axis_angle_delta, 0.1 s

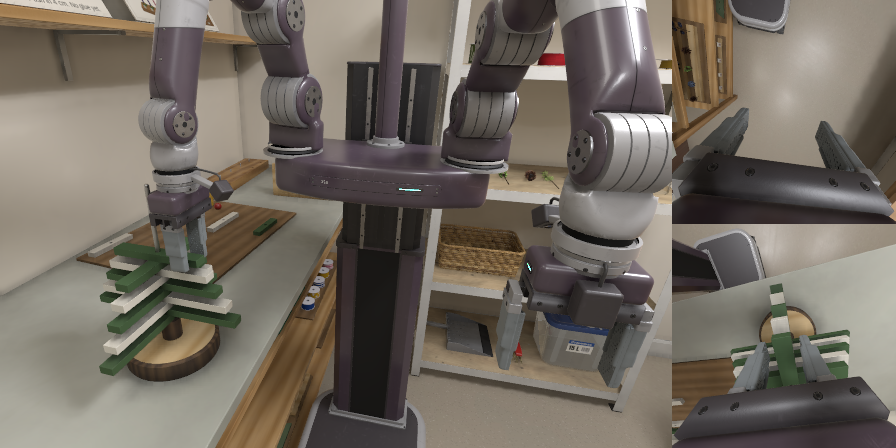R 348 -283 215, 0 1 -100, 100 -4 0, 44. L 499 246 239, 0 0 -100, 0 100 0, 94. Base. Camera 867 81 531, -90 -19 -39, -22 98 2

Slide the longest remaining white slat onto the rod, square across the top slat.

right position: -0.1 0.2 0.6
left position: 0.0 0.0 0.0; rotation: 0.48 -0.88 0.01 0.1
base: 0.0 0.0 0.0
